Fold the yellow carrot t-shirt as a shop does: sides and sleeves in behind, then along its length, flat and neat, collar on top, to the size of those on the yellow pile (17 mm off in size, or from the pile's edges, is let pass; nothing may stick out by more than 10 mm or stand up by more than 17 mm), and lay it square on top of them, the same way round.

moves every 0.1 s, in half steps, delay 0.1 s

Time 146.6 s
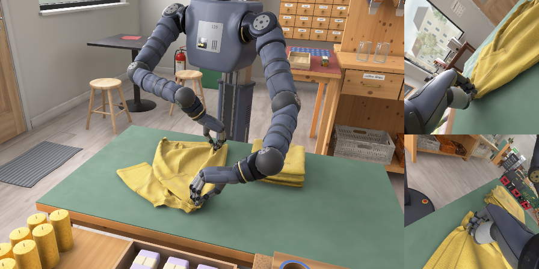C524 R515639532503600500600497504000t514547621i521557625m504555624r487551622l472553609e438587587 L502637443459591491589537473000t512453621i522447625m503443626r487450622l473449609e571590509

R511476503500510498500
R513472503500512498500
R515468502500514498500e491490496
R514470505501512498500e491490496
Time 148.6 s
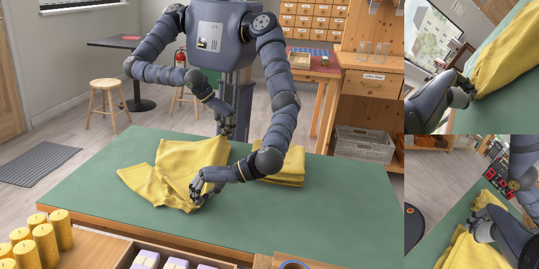C524 R525624534505600499598495481000t515551620i527551624m503556625r487549622l473552609e435580584 L502636443459591491589537473000t512453621i522447625m503443626r487450622l473449609e571589509

R517462504500516500500 L492486502
R507460504500512500500 L490482502
R497460505e489472490 L488478503498500500500
R489458505e481456488 L485470506496500499500
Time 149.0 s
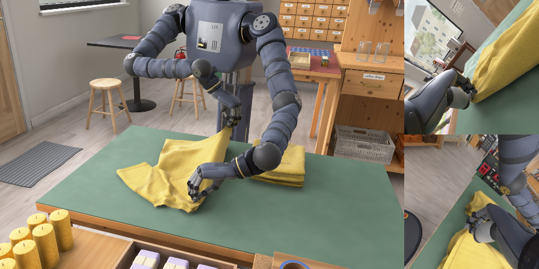C524 R529616535504600499596496471000t515551620i527551624m503556625r487549622l473552609e436577581 L501633444460591490589536472000t512453621i522447625m503443626r487450622l473449609e571589509

R481458507e473454492 L481462507496498499500
R477458508 L477456508
R473456509 L473452509498498500500
R470456510 L471448509496498501500
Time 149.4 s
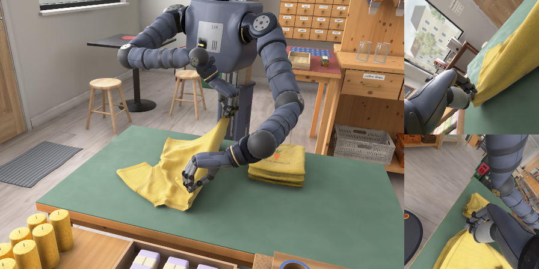C524 R526608536504600499595496470000t515551620i527551624m503556625r487550622l473552609e431568580 L497627445461591488590535472000t512453621i522447625m503443626r487450622l473449609e573589509

R470454510 L471450509
R470454510 L471450509496500501500
R470454510500500500500 L471452509496500499500
R470454510500500498500 L470452510496498499500
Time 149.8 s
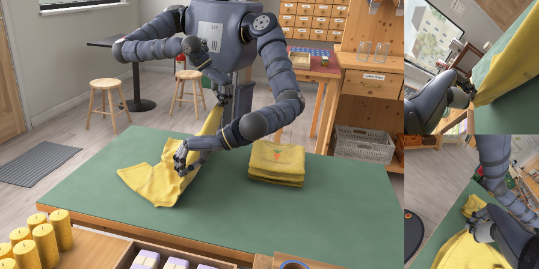C524 R519597538504600499595496470000t515551620i527551624m503556625r487550622l473552609e425564582 L490615447461591485590534472000t512453621i522447625m503443626r487450622l473449609e574588508

R468452510500500498500 L468450510496498501500
R468450512500500498500 L466450513496500501500
R466450511500500498500 L464450513496500499500
R464452511499500496500 L464452511496498499500e486482487
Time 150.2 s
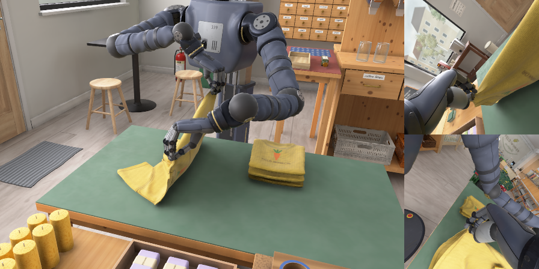C524 R512586540505600498595494470000t515551620i527551624m503556625r487550622l473552609e420559585 L484604449461590482590533472000t512452621i522447625m503443626r487450622l473449609e572586506

R462452514 L462450512
R462452514501500498500 L462450512496498501500
R462452512500500498500 L462454514496498499500
R462454512500500498500 L462454514496500499500
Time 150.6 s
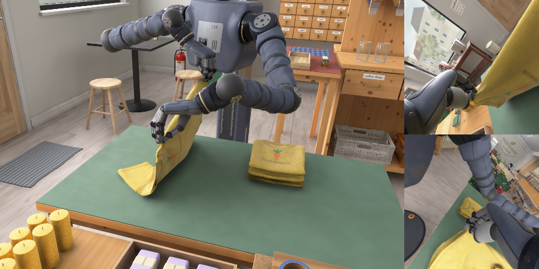C524 R504576543508600498595492470000t515551620i527551624m503556625r487550622l473552609e414555589 L475594451462590479591532472000t512452621i522447625m503443626r487450622l473449609e568582504

R460454514499500496500 L460454514496500499500
R458454515 L460454512
R458454515499500496500 L460454512496498501500
R460454512e476480527 L458454513
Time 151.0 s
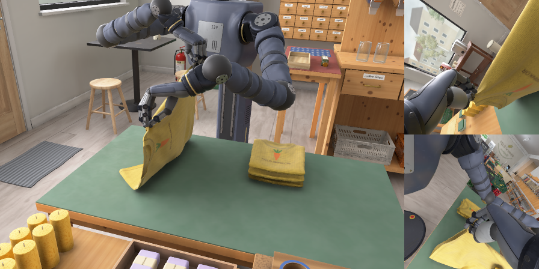C524 R495565546510599497595490470000t515551620i527551624m503556625r487550622l473552609e408552595 L467584454463590477591530472000t512452621i522447625m503443626r487450622l473449609e562578501

R458456513501500496500e476478529 L458454515496500501500
R456456513e478484528 L456456515496500499500
R456456515500500498500 L456456513496498499500
R456458515499500496500 L455458516
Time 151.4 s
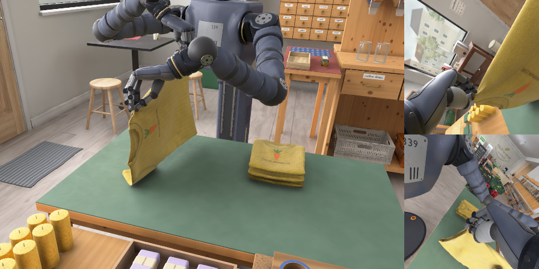C524 R486556549513599496595487470000t515551620i527551624m503556626r487550622l473552609e404548601 L458574457463589474591529471000t512452621i522447625m503443626r487450622l473449609e554574499

R454460514499500496500 L455460516496500501500
R452462514499500496500 L454462514496500499500
R453464516 L452464514496498499500
R451466517500500498500 L451464517
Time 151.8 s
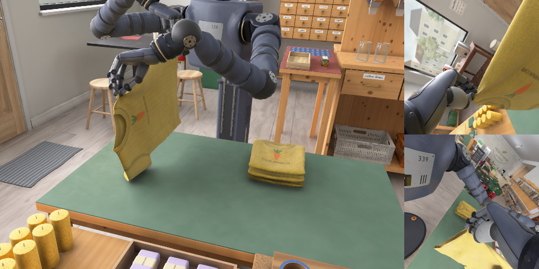C524 R476547551516599495594484471000t515551620i527551624m503556626r487550622l473552609e400546607 L448565460464589472592528471000t512452621i522447625m503443626r487450622l473449609e545568498

R449466517499500496500 L449466519496498501500
R447466518499500496500 L447466518494498501500
R443468519 L443468519494498501500
R443470519500500498500 L443470519494500501500
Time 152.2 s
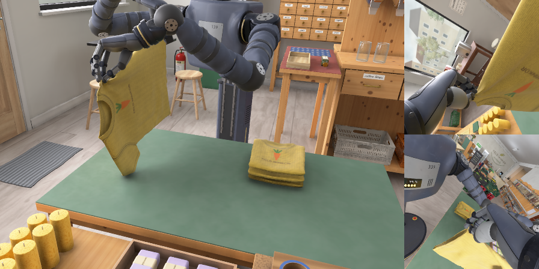C524 R465539555518598494594481471000t515551620i527551624m503556626r487550622l473552609e397545613 L437558463464588469592527472000t512452621i522447625m503443626r487450622l473449609e535562499

R443472519501500496500e488490532 L443472519494500500500
R445476518 L445476518494498500500
R447482518500500498500 L449482517494498501500
R453488516500500498500 L453488516
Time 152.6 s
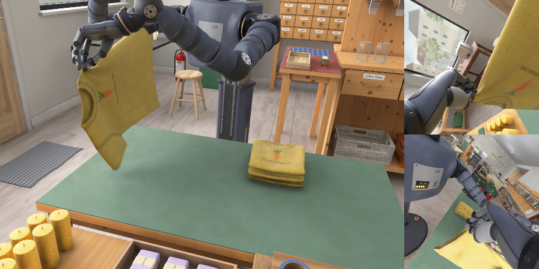C524 R452534559520598494593479471000t515551620i527551624m503556626r487550622l473552609e394543619 L424552467465587465592526471000t512452621i522447625m503443626r487450622l473449609e525555501

R456492513500500498500 L456494515496498501500
R460496512500500498500 L460494512
R462498512500500498500 L462498512497500503500
R462496512 L462496512497500503500
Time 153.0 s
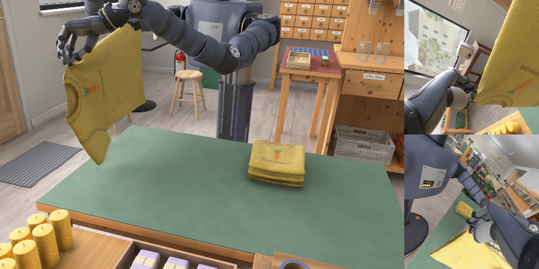C524 R442532562522597493593477471000t515551620i527551624m503556626r487550622l473552609e393544624 L414550471465586462592525472000t512452621i522447625m503443626r487450622l473449609e517551505

R464496511500500498500 L464498511
R466498513 L466496513496498501500
R468498512 L468498512
R470498510500500498500 L470498510496500501500
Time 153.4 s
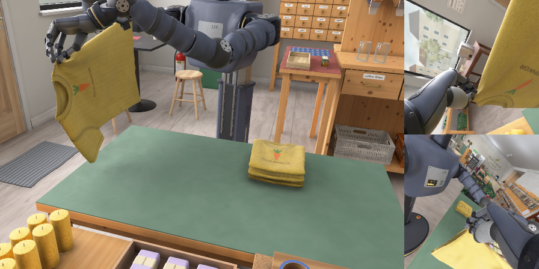C524 R434531565524597493592475471000t515551620i527551624m503556626r487550622l473552609e392544628 L406549473464585461592526471000t512452621i522447625m503443626r487450622l473449609e511548508

R471498509 L473500509
R479498507 L481500507
L490498502498498500500
hold
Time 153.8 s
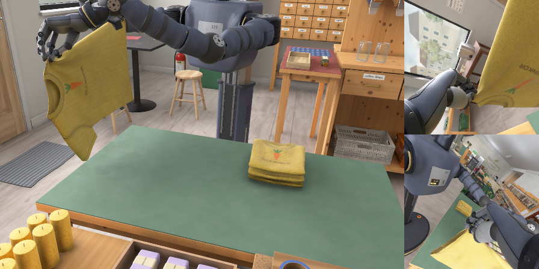C524 R428531567525597493592474471000t515551620i527551624m503556626r487550622l473552609e392545630 L400549475464584459592526471000t512452621i522447625m503443626r487450622l473449609e506546512

hold
Lt507475486
hold
R504502501 L504502499
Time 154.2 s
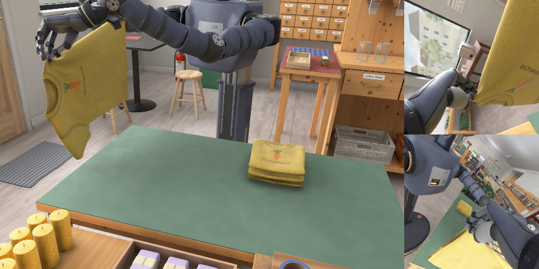C524 R428531566525597493592474471000t515551620i527551624m503556626r487550622l473552609e392545630 L400549475464584459592526472000t512452621i522447625m503443626r487450622l473449609e506545512

R512506499e499498504 L514506497502502500500
R519510495 L521510493
R525510494500500502500 L526512489502500501500
R529514493 L528514489504500499500
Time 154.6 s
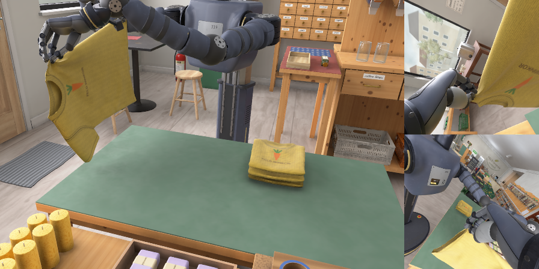C524 R430532566524597493592474471000t515551620i527551624m503556626r487550622l473552609e392545630 L402550474464584460592525471000t512452621i522446625m503443626r487450622l473449609e508547510

R530516490500500502500 L529516491
R533518492 L529516491502502500500
R537520491 L532522490504502499500
R540524488500500502500 L538524486
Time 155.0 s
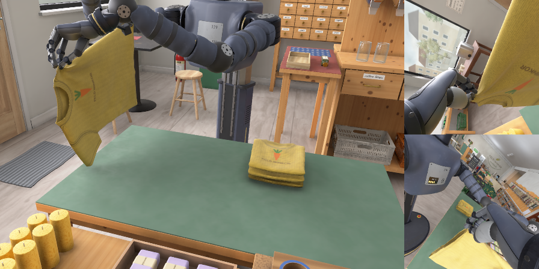C524 R436535564523597493593476471000t515551620i527551624m503556626r487550622l473552609e392546629 L408553473464585461592526471000t512452621i522446625m503443626r487450622l473449609e513552507

R544526487 L542528485504500499500
R548528486 L542528485
R548530486500500500500 L542530487502500500500
R548530486500500502500 L542530487504500499500e542524485
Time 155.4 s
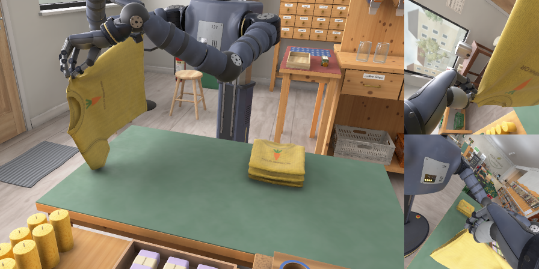C524 R446541561522597494593477471000t515551620i527551624m503556626r487550622l473552609e393549626 L417559470464586464592526471000t512452621i522447625m503443626r487450622l473449609e521559504

R548530488 L544530485
R548530488500500502500e505508486 L545530484504502501500
R550532485500500502500 L545534484504502501500
R550532485500500502500 L544532485504502501500
